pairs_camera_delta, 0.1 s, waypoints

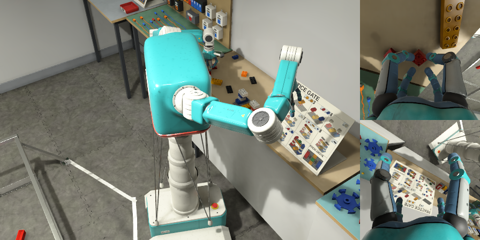R 400 -67 1485, 4 74 67, -29 -63 72, 126, tips 0 -73 123, 72 0 123, 0 72 123, -72 0 123. L 175 -320 2310, 5 74 67, 21 64 -74, 34, tips 0 25 122, 23 0 121, 0 -22 121, -23 0 121. Base. Camera 1375, -5 -74 -67

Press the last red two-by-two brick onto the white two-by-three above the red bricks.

R: position x=+0 y=-1 z=+0 rotation rx=+0.0 ry=+0.0 rz=-0.2 thumb thumb_x=+0 thumb_y=+0 thumb_z=+0 index index_x=+0 index_y=+0 index_z=+0 ring ring_x=+0 ring_y=+0 ring_z=+0 | L: position x=-2 y=+4 z=+8 rotation rx=+0.2 ry=-0.3 rz=+0.0 grip=+3 thumb thumb_x=+0 thumb_y=+3 thumb_z=+1 index index_x=+5 index_y=+0 index_z=+1 middle middle_x=+0 middle_y=-6 middle_z=+1 ring ring_x=-5 ring_y=+0 ring_z=+1 | base forward=+0 left=+0 turn_left=+0.1
